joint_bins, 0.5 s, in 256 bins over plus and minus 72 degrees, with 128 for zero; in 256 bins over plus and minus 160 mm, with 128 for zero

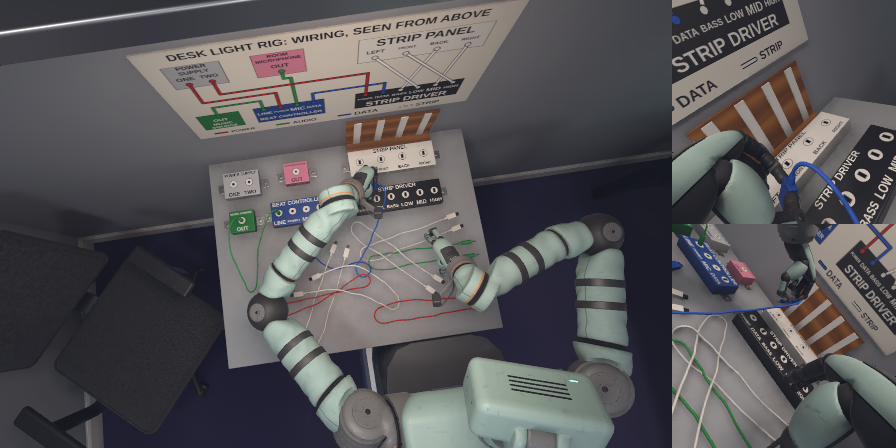R joints 96 40 -67 131 98 -123 139, 421 -4 120, 0 0 -100, 98 18 0, 81, tips 13 -10 103, 18 89 104, 3 90 105. L joints 71 53 -40 94 94 -77 59, 613 116 115, -12 -34 -93, -95 33 1, 5, tips 15 -26 90, 15 -50 92, 6 -38 52. Torso joints 161. Base. Camera 355 237 1150, 17 -1 -99, -14 -99 -2

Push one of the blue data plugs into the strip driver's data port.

128 128 128 128 128 128 128 255 128 128 128 128 128 128 128 128 128 117 121 134 127 117 149 144 0 128 131 130 127 125 130 128 128 128 128 128 128 128
